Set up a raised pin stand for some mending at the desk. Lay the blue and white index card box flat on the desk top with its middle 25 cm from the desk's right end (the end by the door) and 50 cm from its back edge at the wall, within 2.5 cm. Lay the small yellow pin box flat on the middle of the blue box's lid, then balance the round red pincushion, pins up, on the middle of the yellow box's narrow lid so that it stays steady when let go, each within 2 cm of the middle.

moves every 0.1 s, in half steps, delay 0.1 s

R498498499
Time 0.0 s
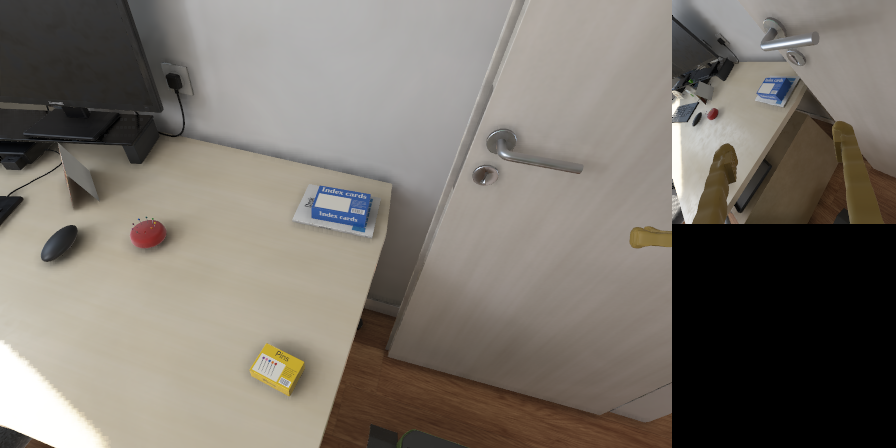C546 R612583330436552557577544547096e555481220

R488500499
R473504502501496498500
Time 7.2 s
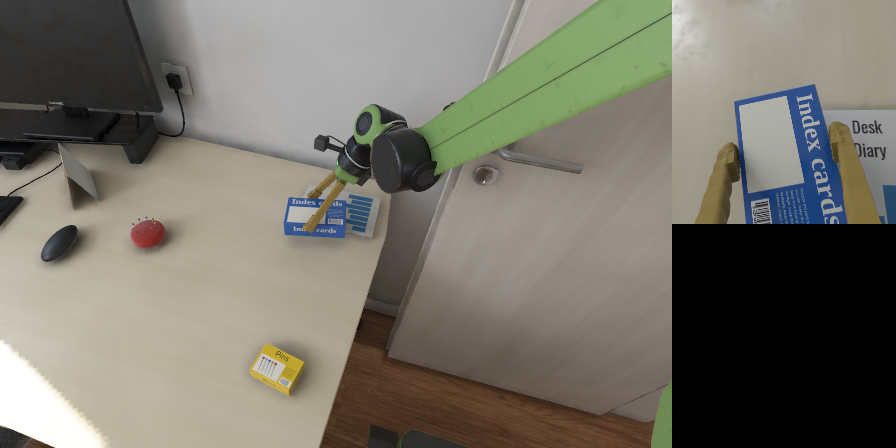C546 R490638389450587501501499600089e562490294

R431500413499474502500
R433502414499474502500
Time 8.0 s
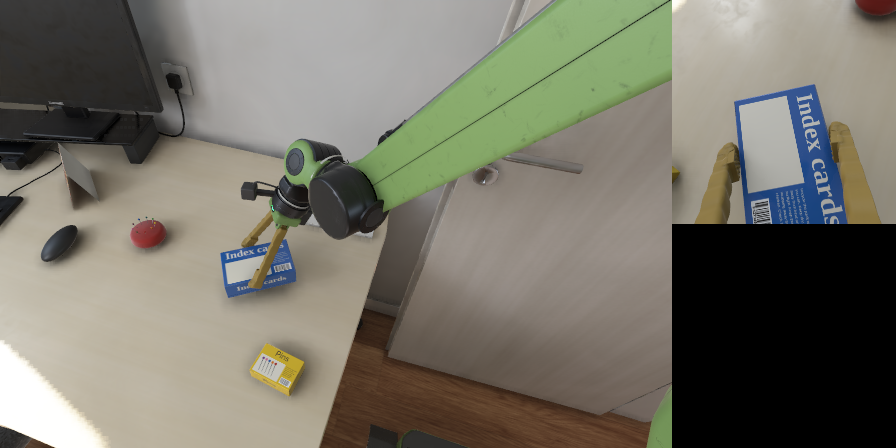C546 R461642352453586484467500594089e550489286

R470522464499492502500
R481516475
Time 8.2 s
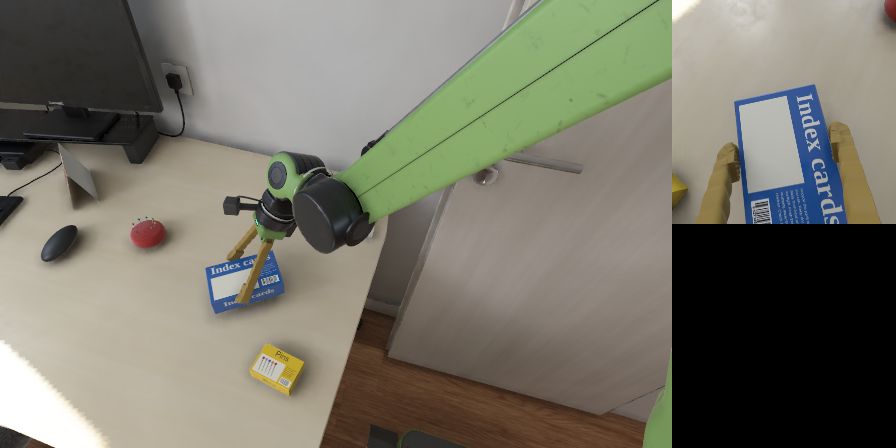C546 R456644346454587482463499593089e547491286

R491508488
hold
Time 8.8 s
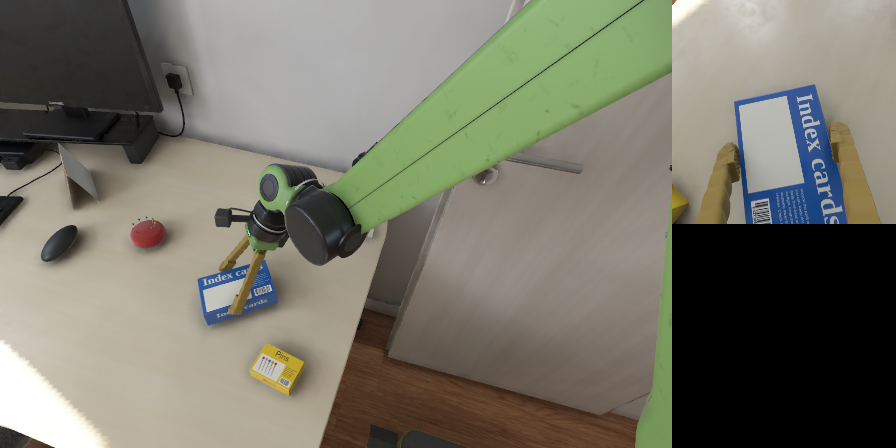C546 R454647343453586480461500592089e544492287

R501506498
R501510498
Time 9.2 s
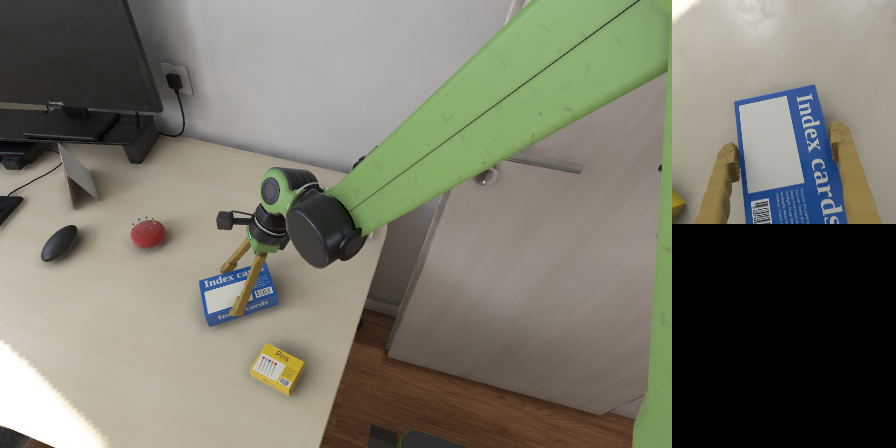C546 R454649343453586481461500592089e543493288

R498506499
R501504498
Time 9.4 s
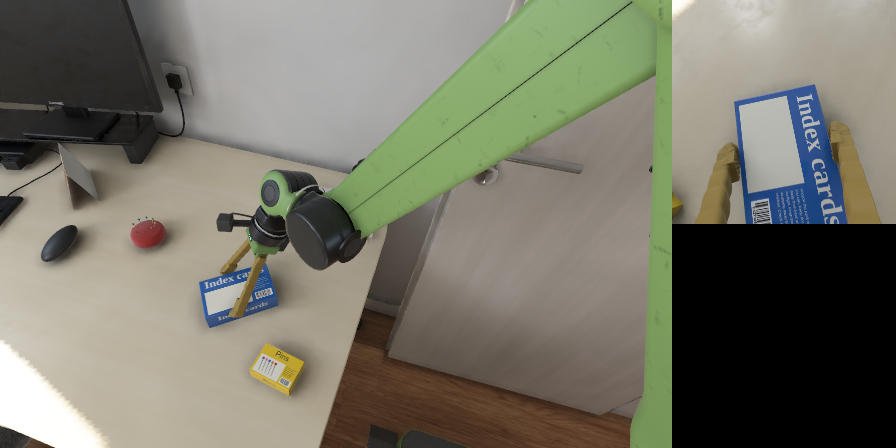C546 R454650343453586481461500592089e543493288

R500498497
hold
hold
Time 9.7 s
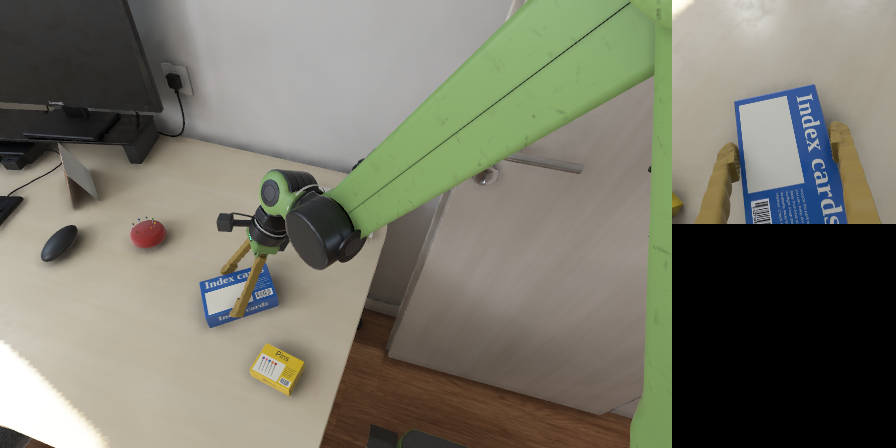C546 R454650343453586480461500592089e543493288

R500498500
hold
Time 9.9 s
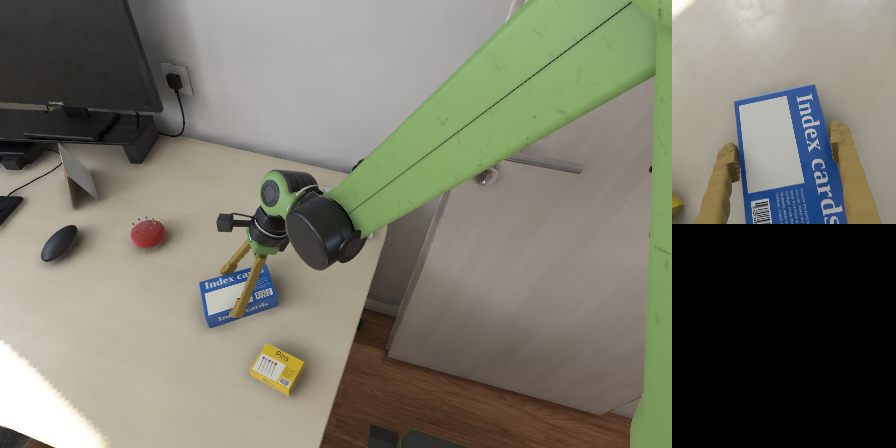C546 R454650343453586480461500592089e543493288

hold
R500498497500498500510
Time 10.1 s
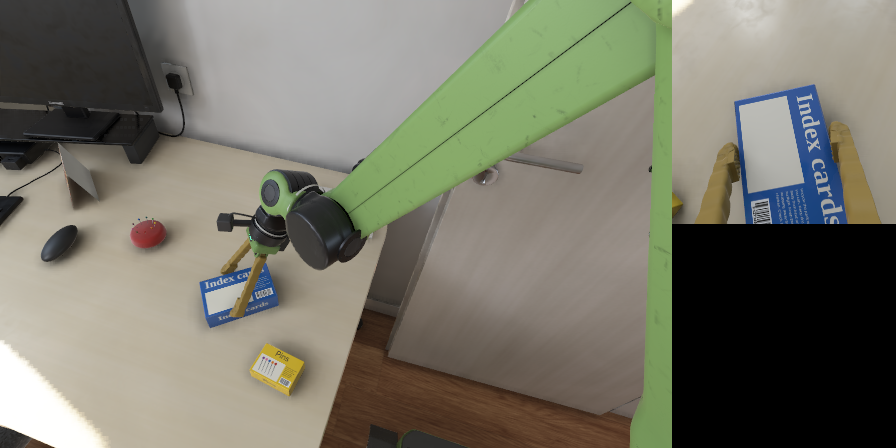C546 R454650343453586480461500592089e543493289

hold
hold
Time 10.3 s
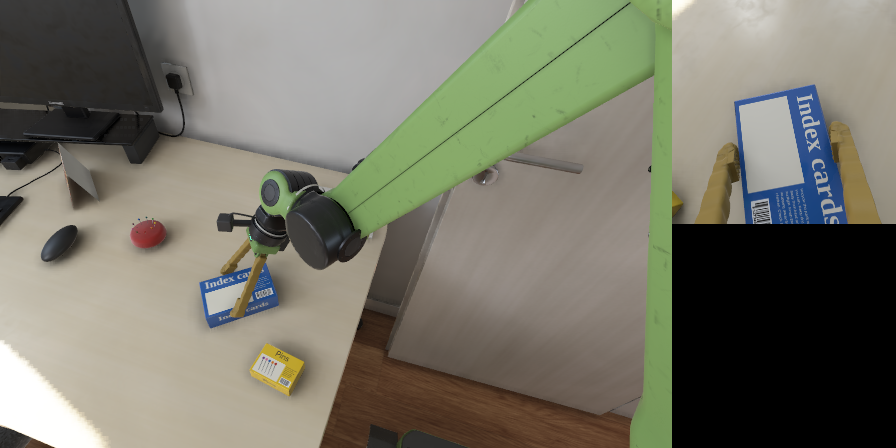C546 R454650343453586480460500592092e543493289

hold
R498492499
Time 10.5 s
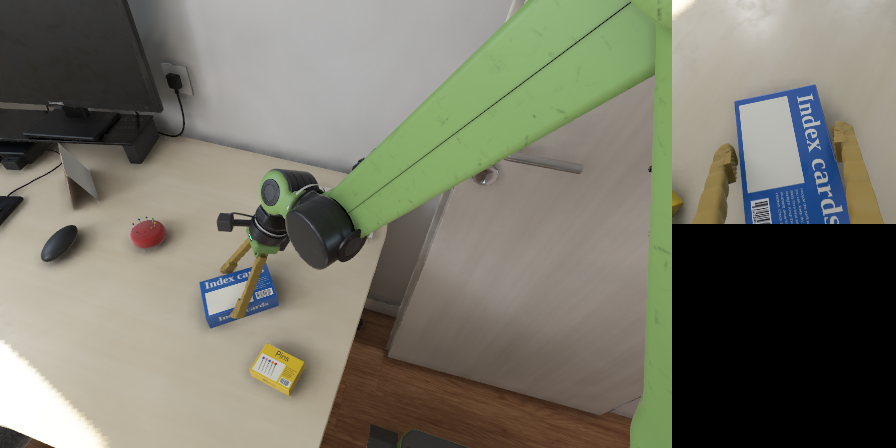C546 R454650343453586480460500592096e543493289

R498478499
R502462494
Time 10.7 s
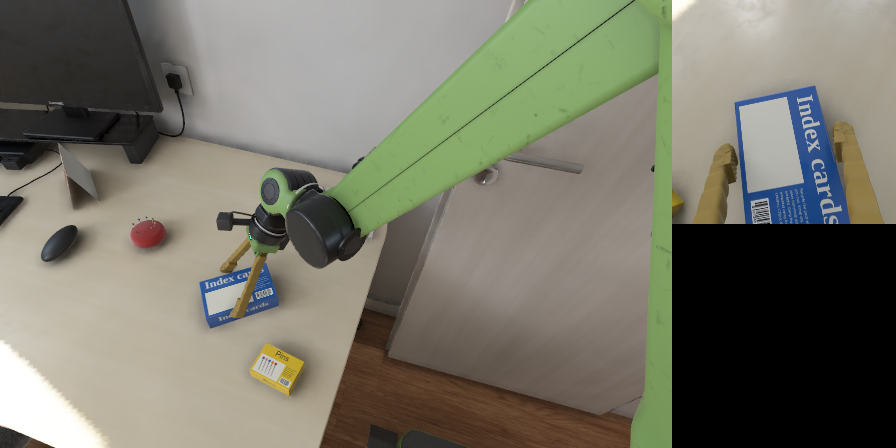C546 R454648343453586480460500592096e543493288

R508452483500494500500
R518452468499486502500
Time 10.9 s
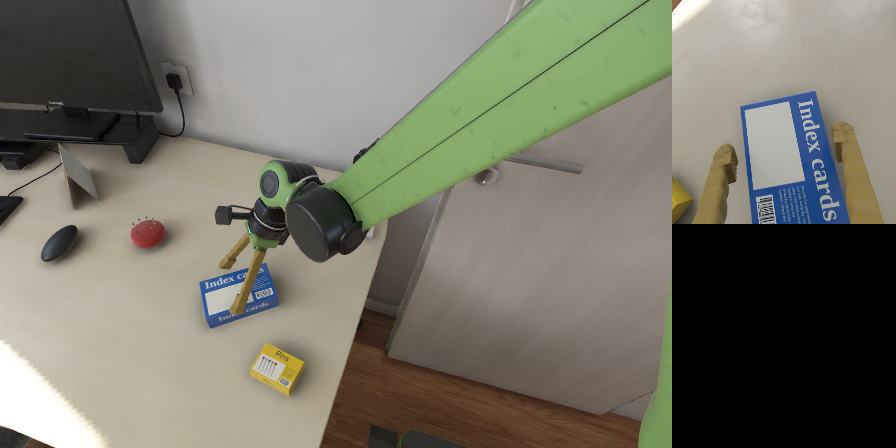C546 R455644342454586480460500592096e545491286

R528466448496476505500
R538478433495468506500
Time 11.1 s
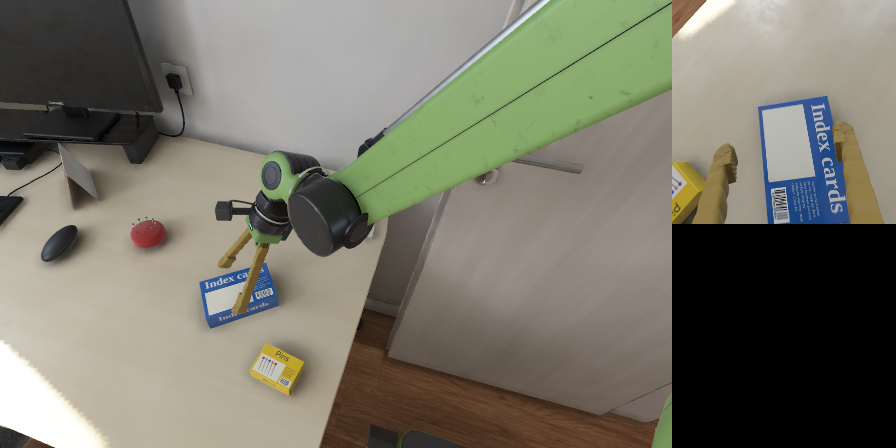C546 R457639338455586476454500589096e549488282

R540488433495464503500
R539494434495462503500
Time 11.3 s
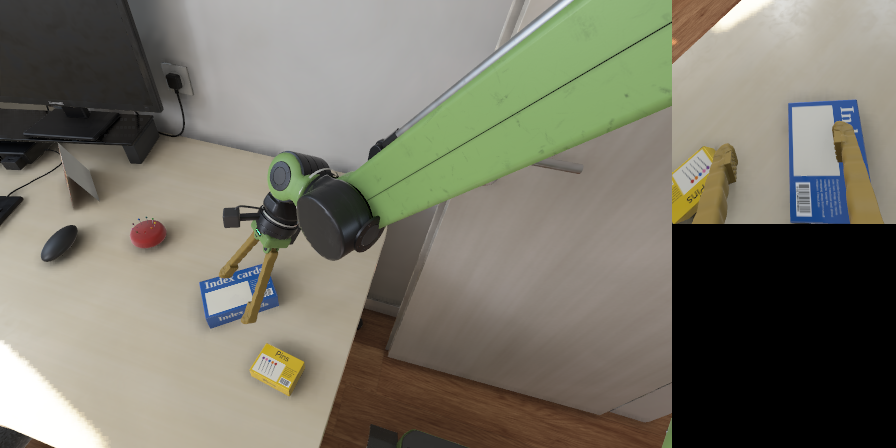C546 R462637331456584469443500582096e551487280

R538498436493460505500
R538498436493460505500
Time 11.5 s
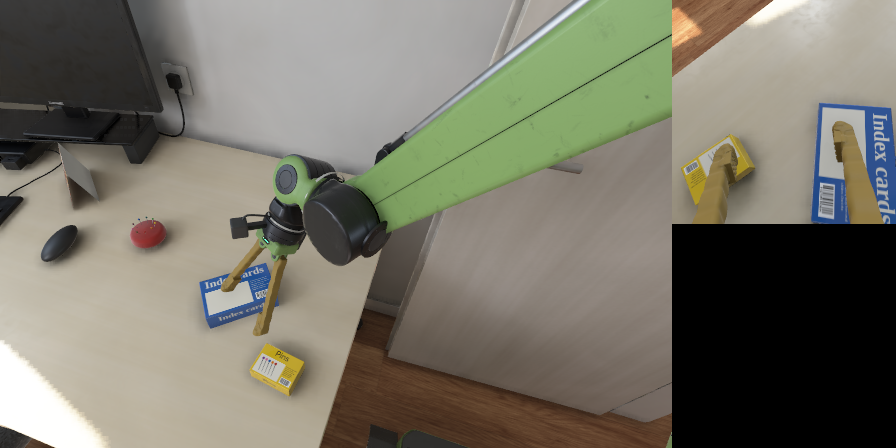C546 R466637324460583462432501573096e553486278

R539500434495462503500
R539502434495464503500
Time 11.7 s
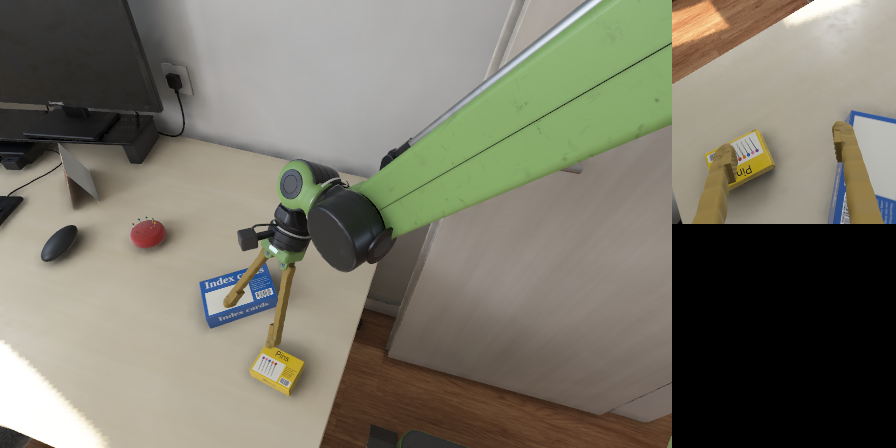C546 R470637318464582455422500563096e553486278

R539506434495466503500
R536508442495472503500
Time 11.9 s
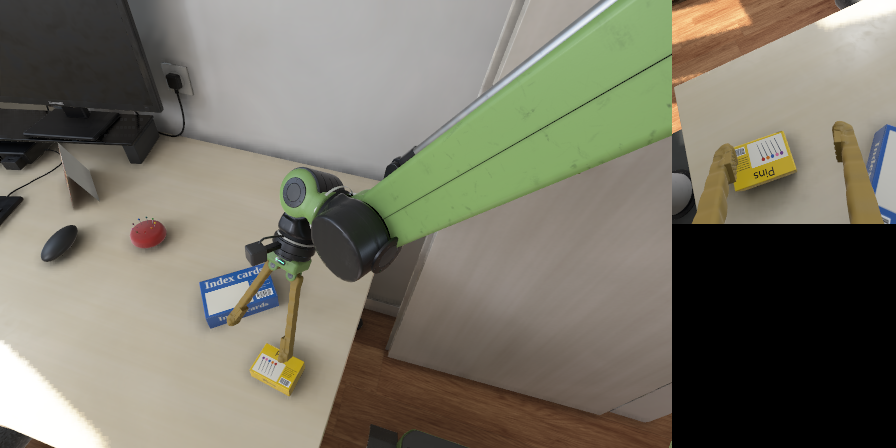C546 R475637311469580449415500552096e553485277

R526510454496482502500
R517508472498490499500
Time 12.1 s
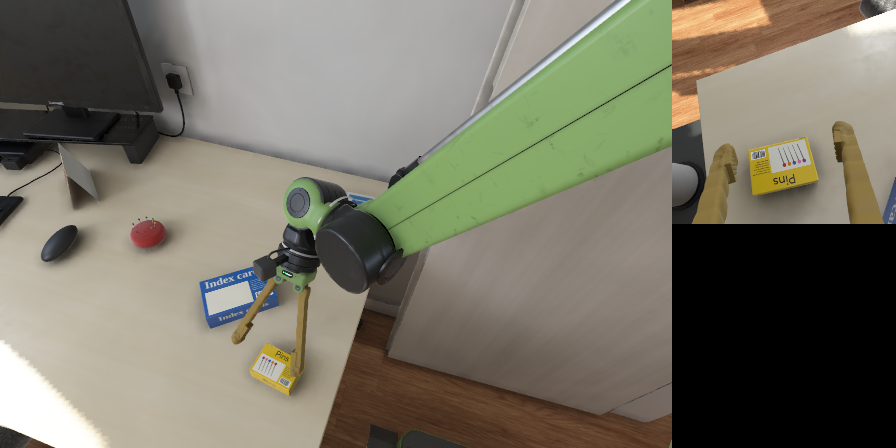C546 R478638306472579446411499545096e553485276

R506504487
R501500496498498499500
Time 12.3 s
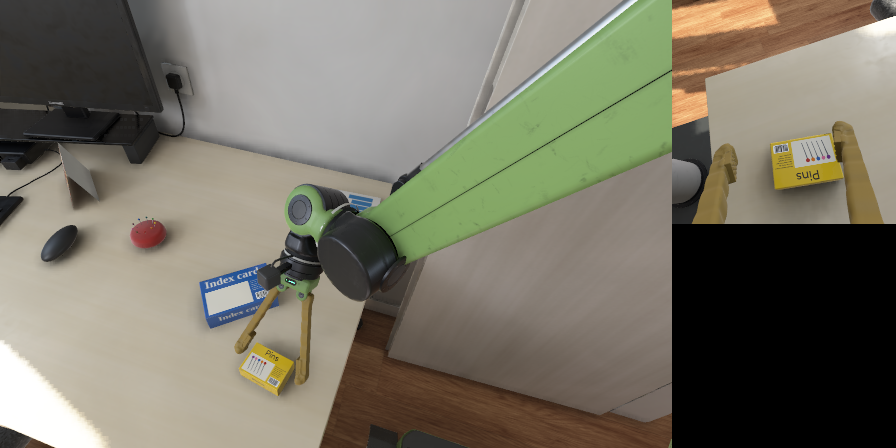C546 R480639303474579444409499542096e553485276

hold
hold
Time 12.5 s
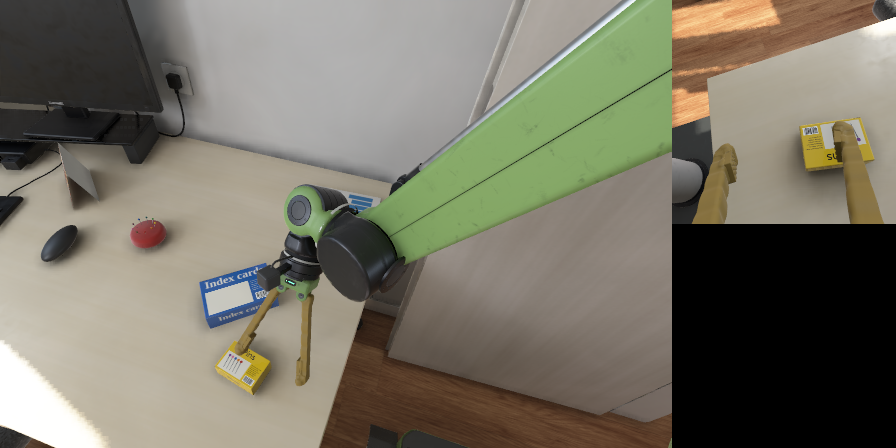C546 R480639303475579444409500541096e552485277

R486500499
R469500501500502500500
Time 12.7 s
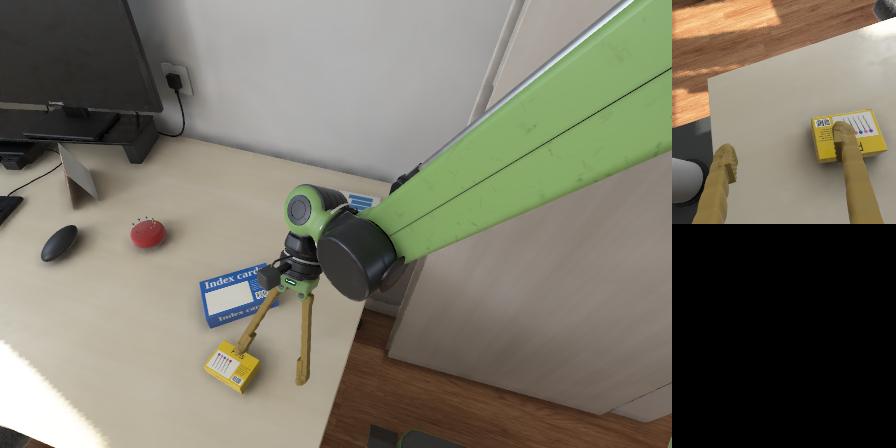C546 R480639303475579444409500541096e552485277

R453504501
R445508502499504502500
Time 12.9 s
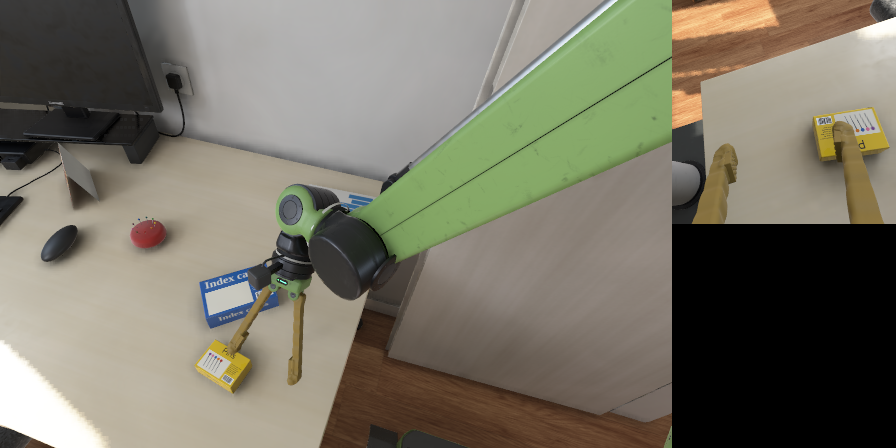C546 R476640303474579444409500542096e551486277

R442516503
R450524502499504502500
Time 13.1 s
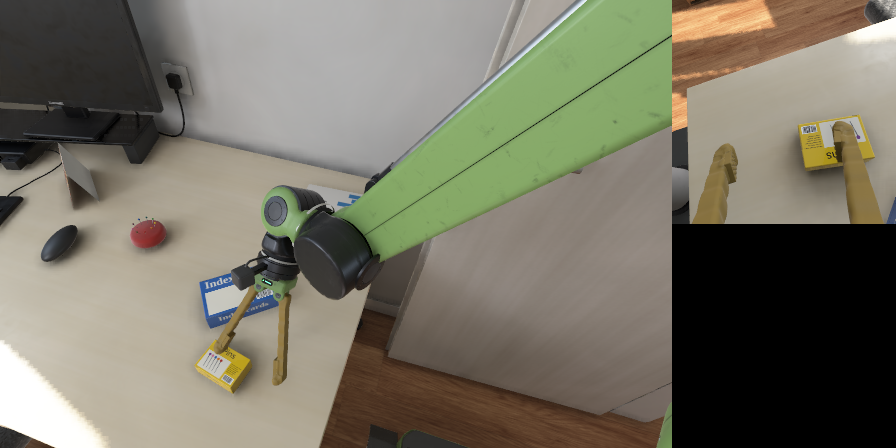C546 R470641303474578444410500543096e547488279

R470534499499504502500
R490538500
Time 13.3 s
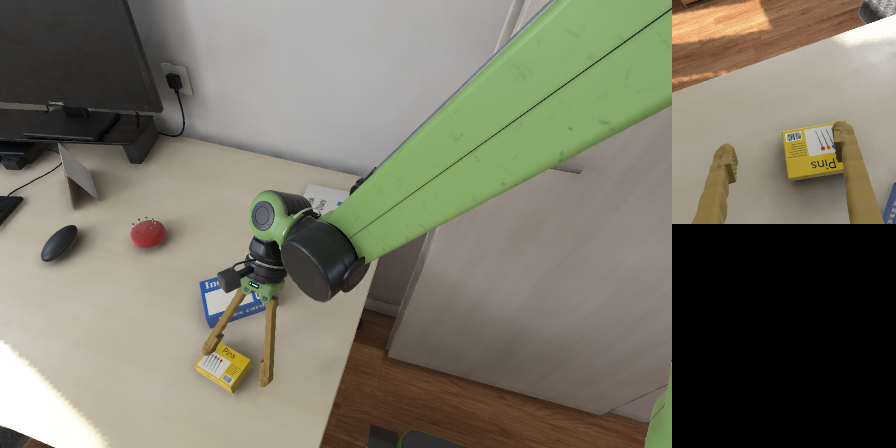C546 R465644303473578443410500544096e543490281

R500534500499502502500
R498530499
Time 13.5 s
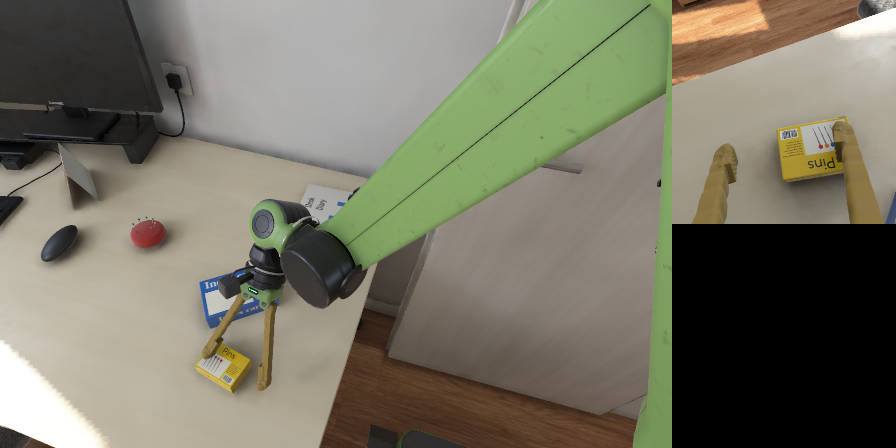C546 R465648303472577443410500544096e540492284

R501524498
R500528497
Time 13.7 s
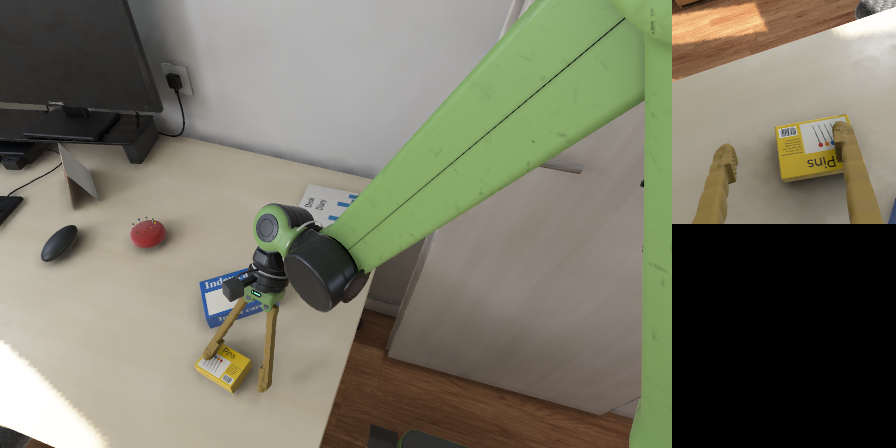C546 R465649304469577443410497544096e539494286

hold
R500524497
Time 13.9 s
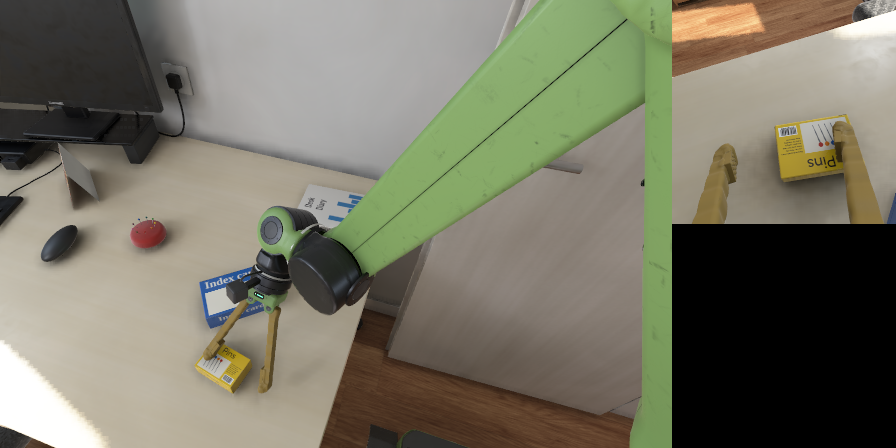C546 R465650304468576444410494544096e539494286

hold
hold
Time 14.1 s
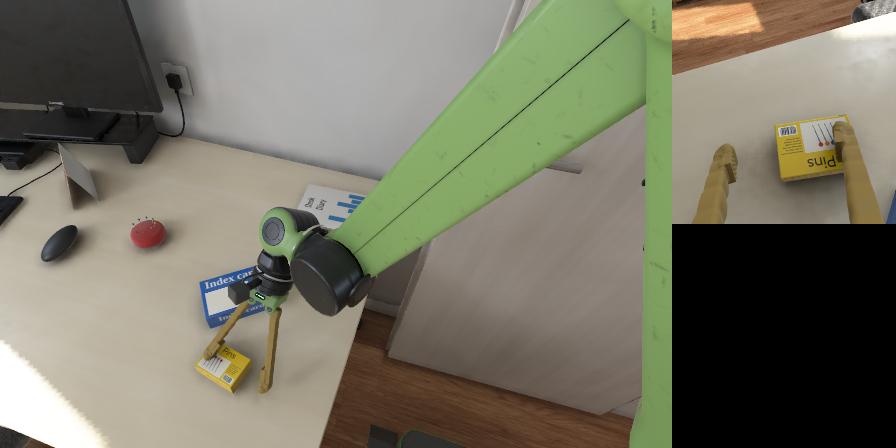C546 R465650304467576445410493544096e539494286

R500508497
R497492498
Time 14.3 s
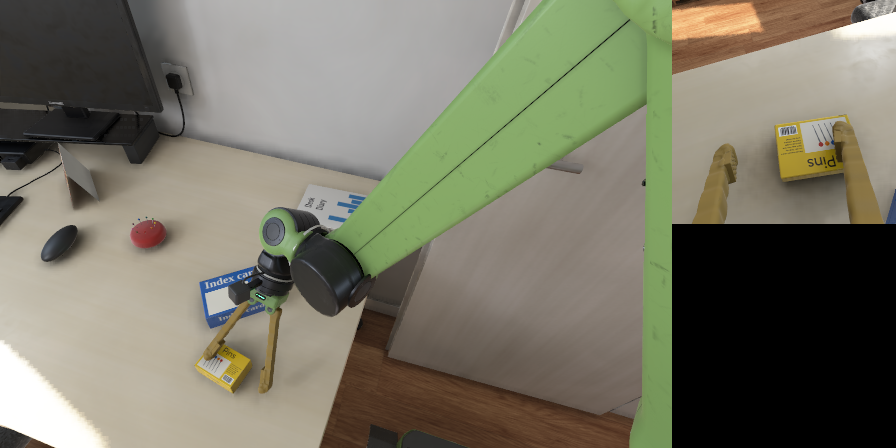C546 R465650304467576445410493544096e539494286

R494474498
R487460497
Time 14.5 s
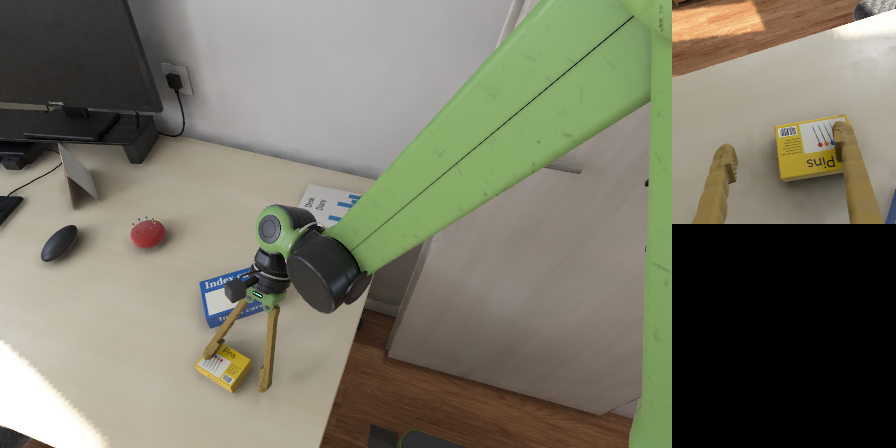C546 R464649304469577444410496544096e539493285

R471470498497502495500
R458492502
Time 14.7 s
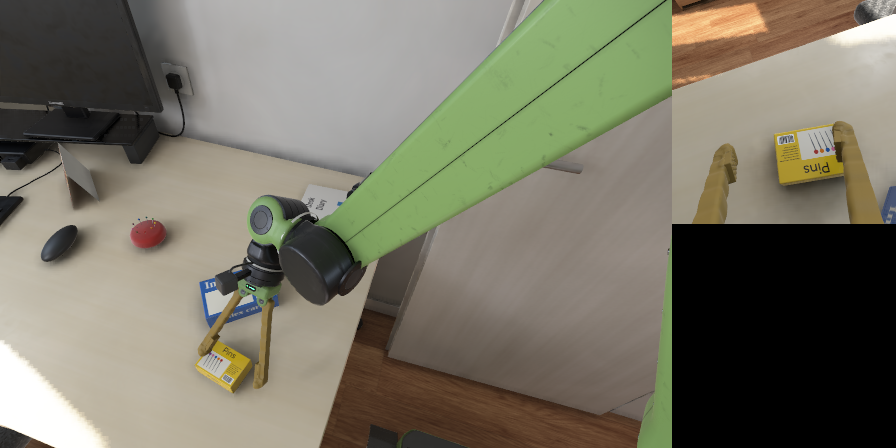C546 R463645304471577444410499544096e541492283

R462514503497502500500
R477528500
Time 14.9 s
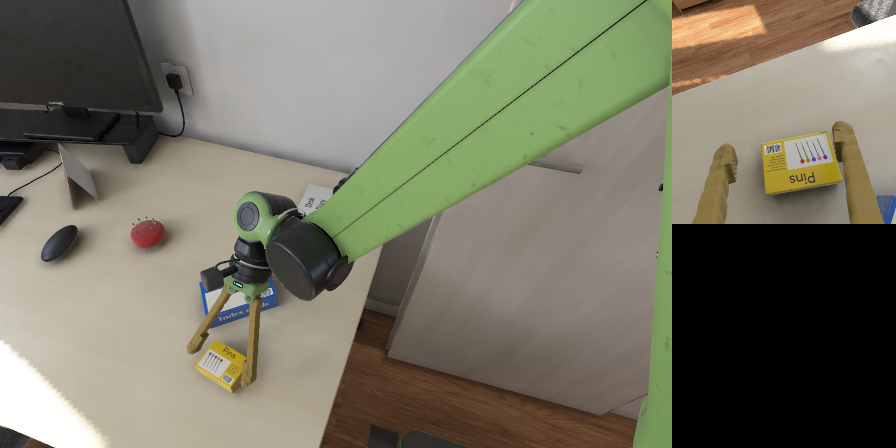C546 R459644304471577443411500545096e539492283

R490534500
R497530498
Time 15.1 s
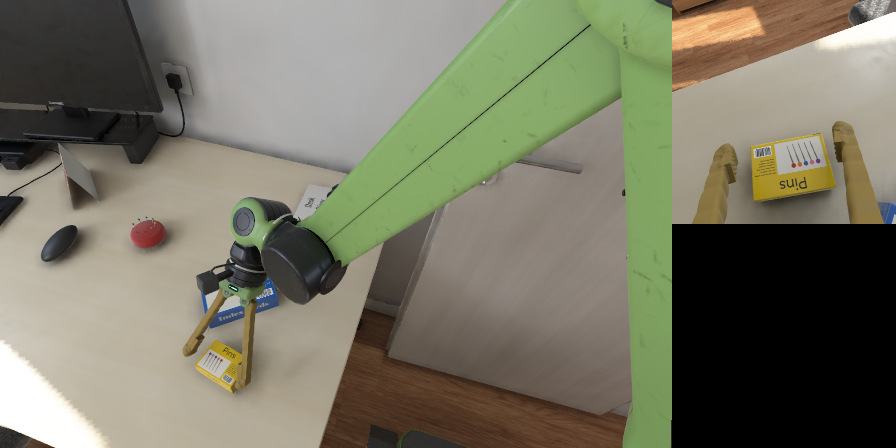C546 R456648304471576442411500545096e536495285

R500522497
R500516500
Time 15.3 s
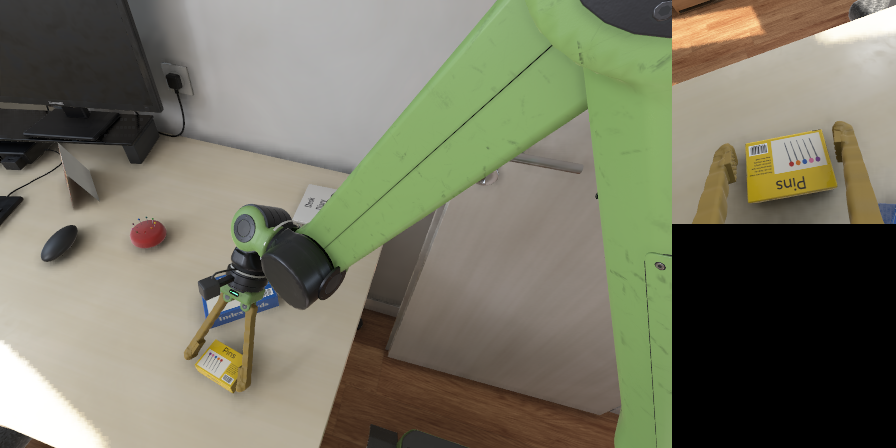C546 R456651304470576442411500546096e534497287

R500508500
hold
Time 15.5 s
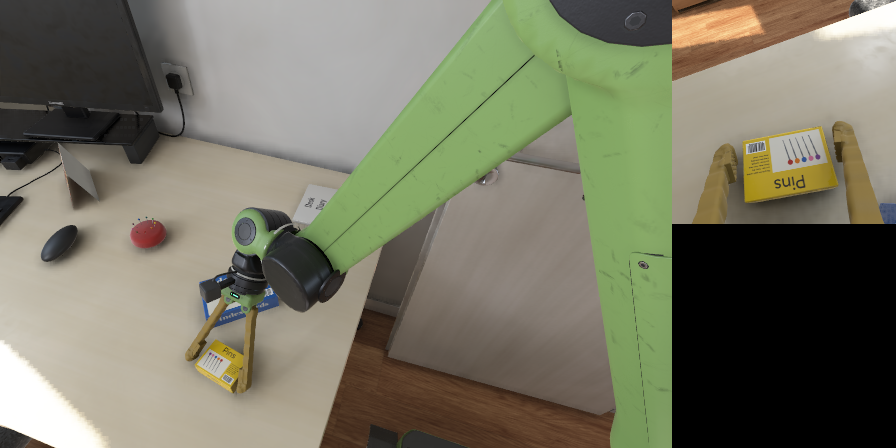C546 R456652304470576442411500546096e533498288

R500500497
hold
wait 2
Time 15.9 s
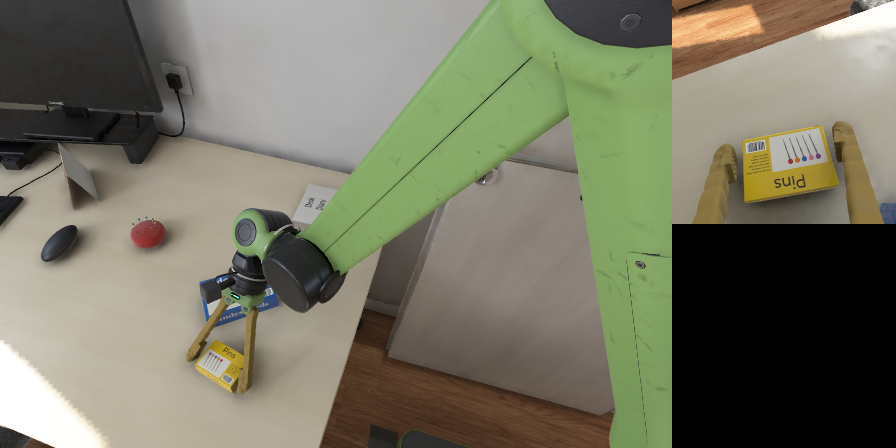C546 R456653304470576443411500546096e532498288

hold
R500500497
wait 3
R498500499500500500460
R498500499500500500460
R500500500500500500460
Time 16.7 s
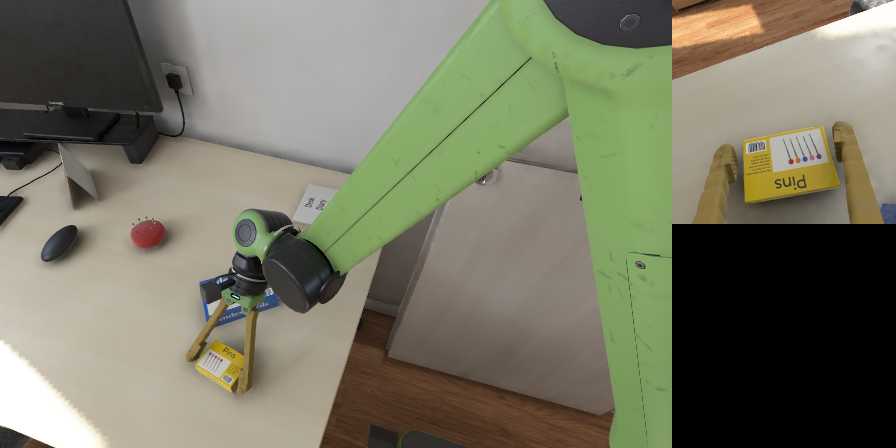C546 R456653304470576443411500546096e532498288

R501500498501500498460
R500500497501500498490
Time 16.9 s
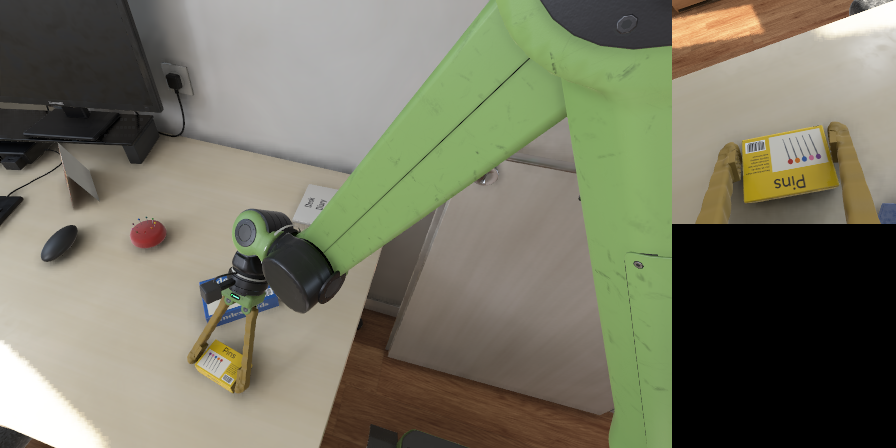C546 R456653304470576442411500546087e532498288

R500498497500500500490
R498498499500500500490
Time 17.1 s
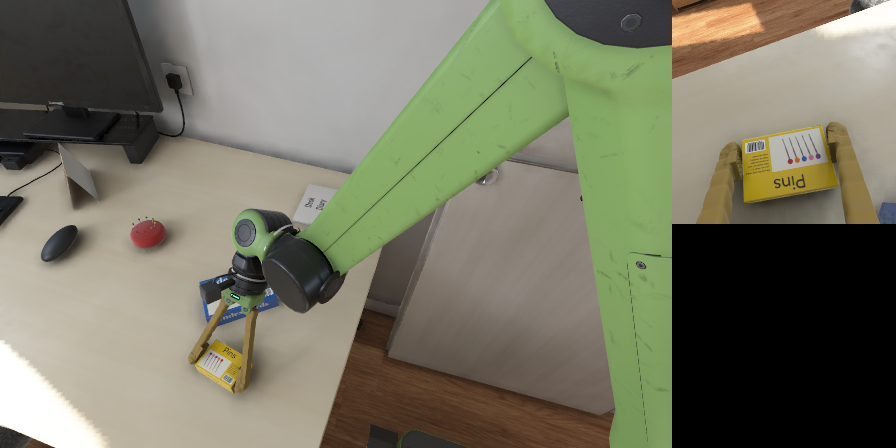C546 R456653304471577443411500546085e532498288

hold
R498492499
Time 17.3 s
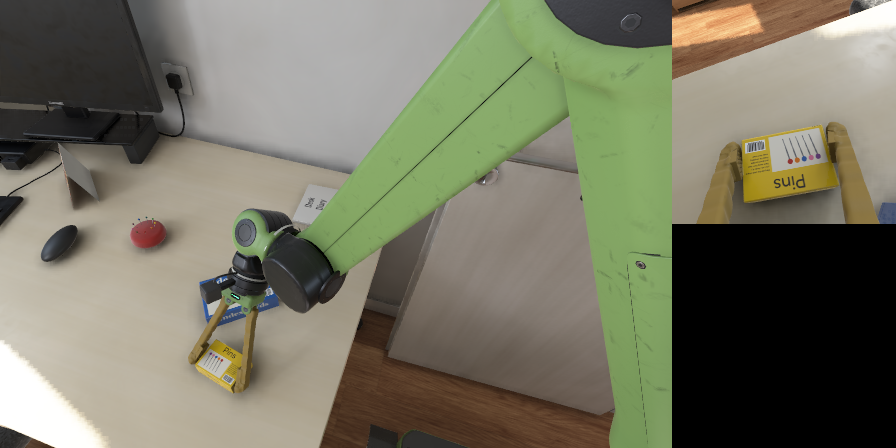C546 R456653304471577443411500546084e532498288

R500478497
R500462500500504500500
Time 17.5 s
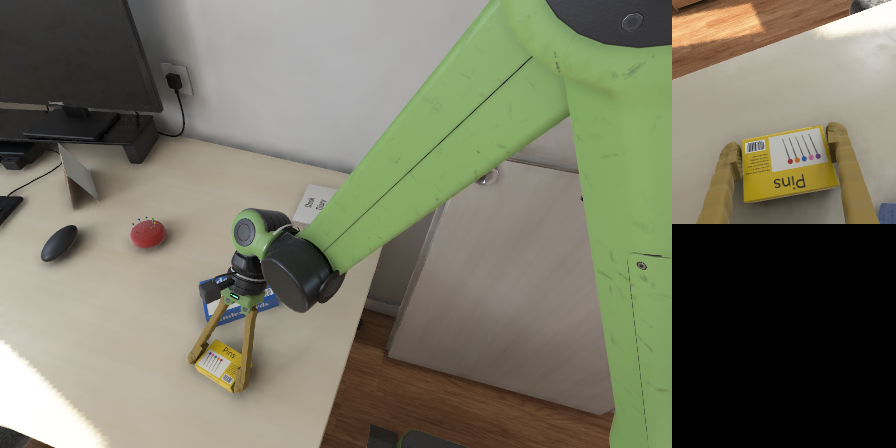C546 R456653304471577443411500546084e533498288

R499450504500510500500
R498448519499518502500
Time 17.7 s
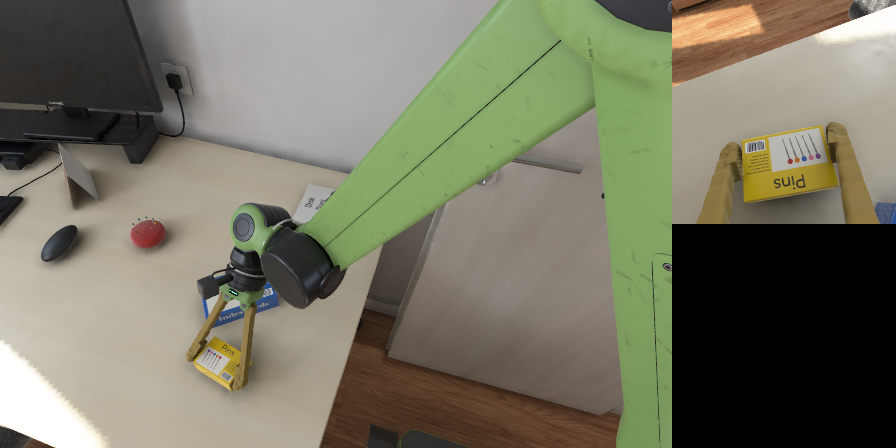C546 R456649304470577443411500546084e535495286

R495452542499528502500
R495462558500534500500
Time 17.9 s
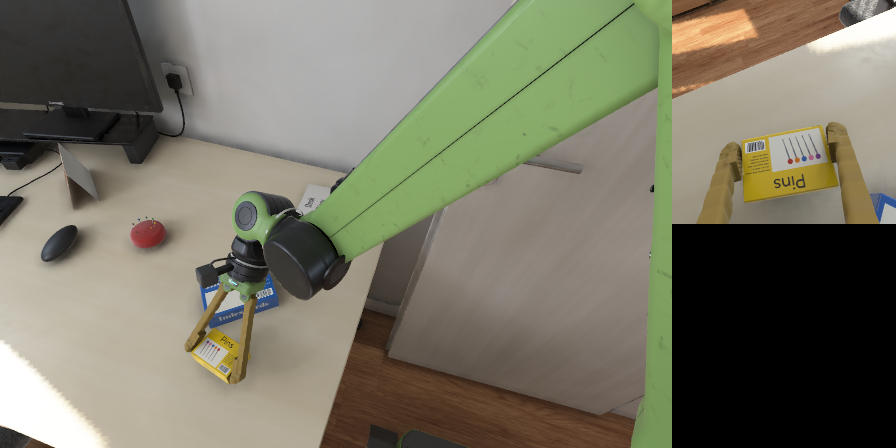C546 R456644305468577444413500550084e540492283

R496472563502534501500
R495480565502534501500
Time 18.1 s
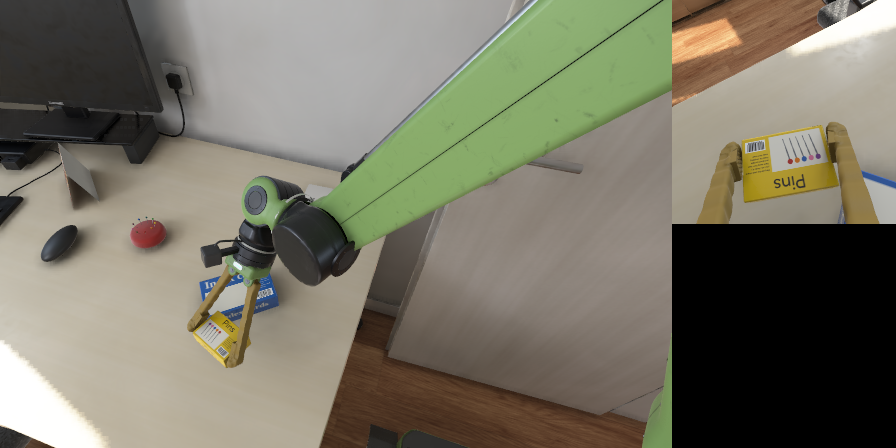C546 R455639313461576449421501562084e544490282

R495486565502536501500
R495490565500536500500
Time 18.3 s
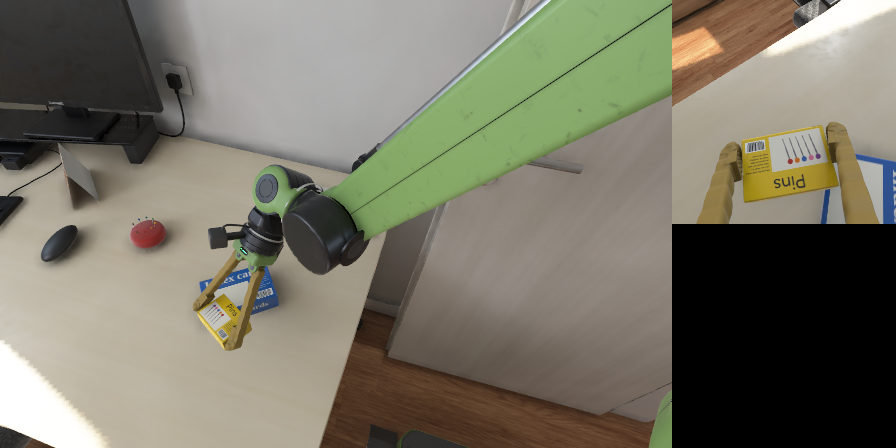C546 R455637320454576454430500571084e547489282

R496496566500534500500
R495506567503532500500
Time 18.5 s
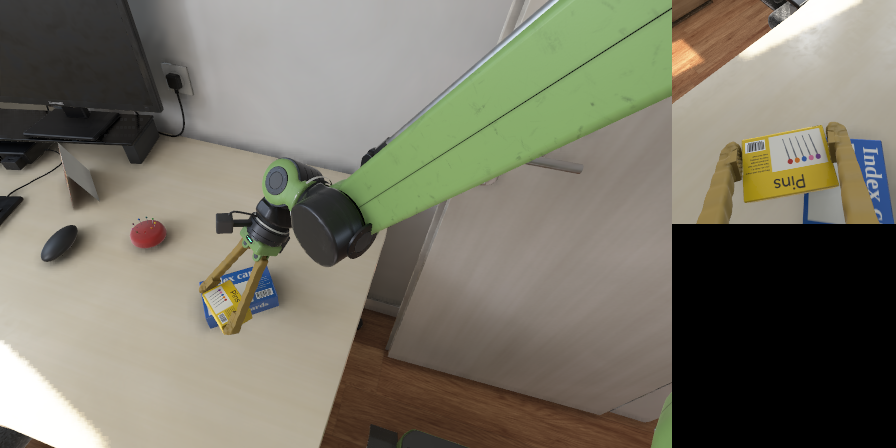C546 R454636327448576461440501580084e548489282

R497514562503530500500
R497520549503522500500
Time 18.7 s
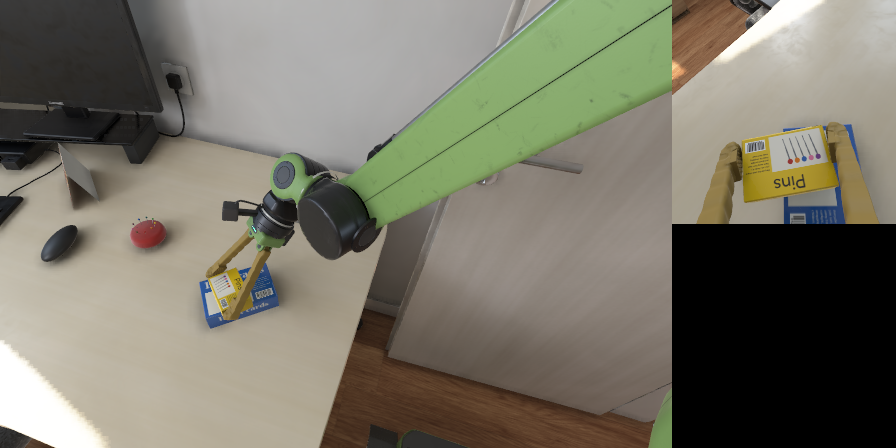C546 R454636334444576467450501586084e549489284

R497520533501512498500
R499514517500506500500
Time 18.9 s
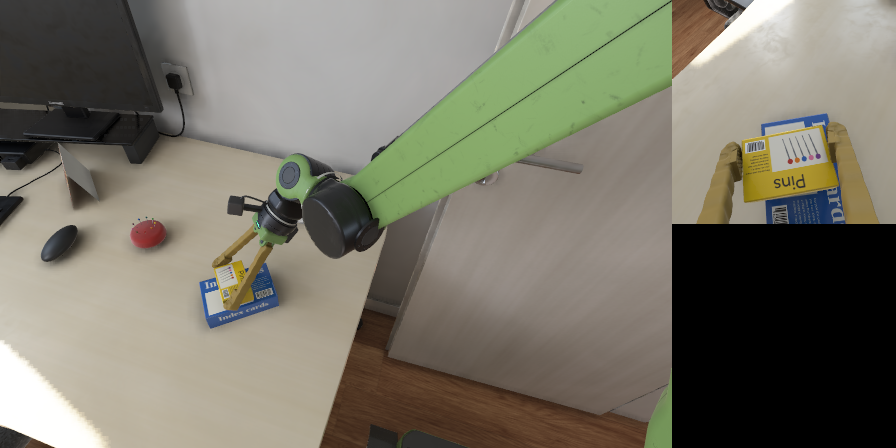C546 R453638340441576472458500591084e548490286

hold
hold
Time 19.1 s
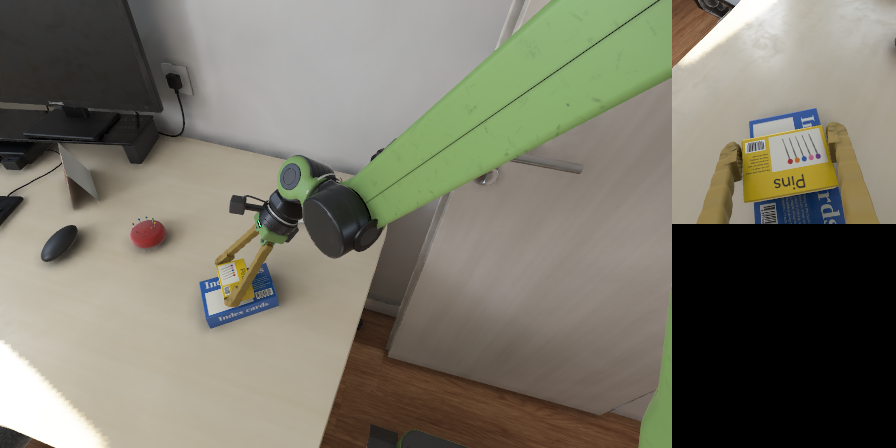C546 R453640342441576473459501591084e547491288

R497498498501500498500
hold
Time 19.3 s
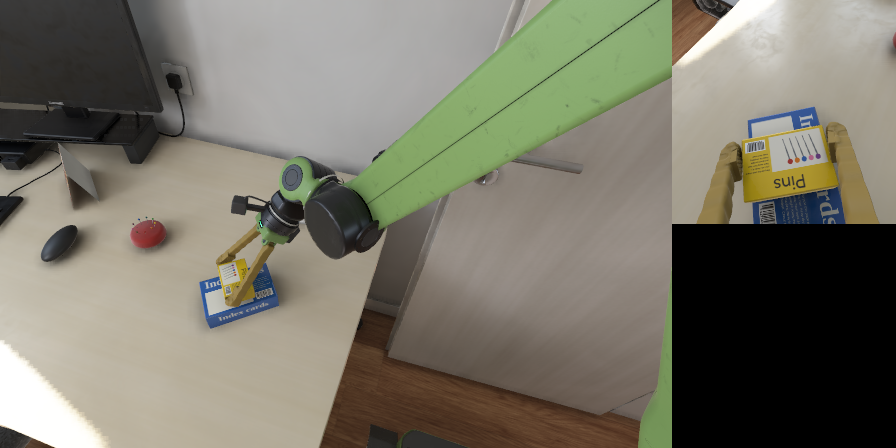C546 R453640343441576474460500592084e547491288

hold
R500502497
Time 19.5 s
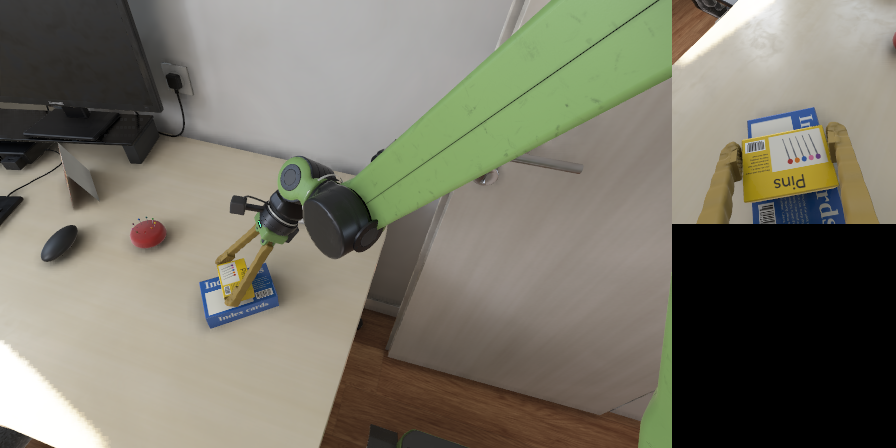C546 R453640343441577474460500592084e547491288

R500506497
R500508497
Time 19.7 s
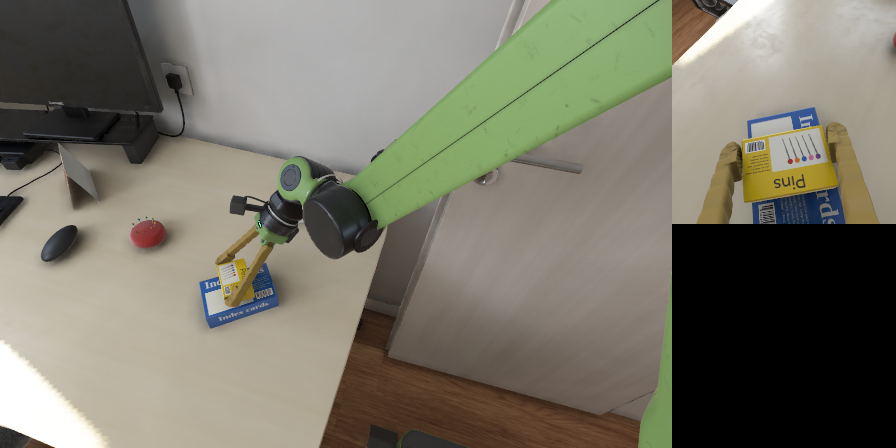C546 R453640343441577474460500592084e547491288

R500508497
R498510499
